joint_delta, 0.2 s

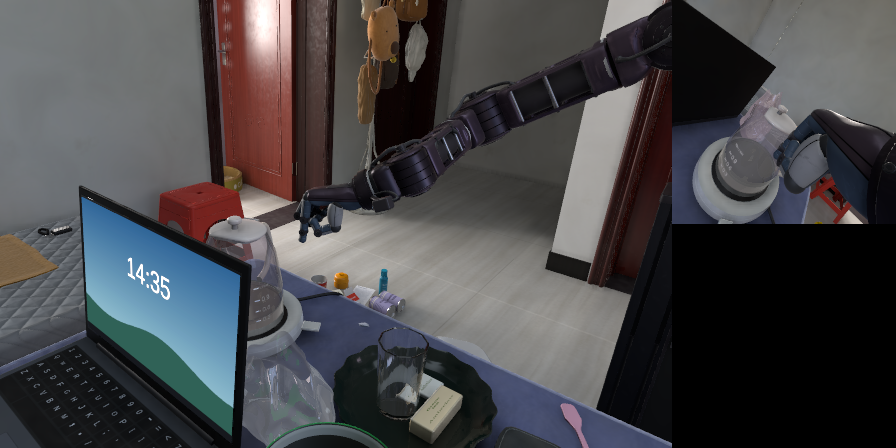R joints -2 61 -8 93 -2 -68 96, 442 -563 194, 28 -31 -91, 30 -87 39, 0, tips 18 37 67, 15 40 105, 5 37 63, -8 34 55, -19 32 51. Torso joints 690. Camera 963 -85 512, -72 -57 -38, -63 78 3

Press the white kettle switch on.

R489446476459438540525500t500500500i500500500m500500500r500500500l500500500
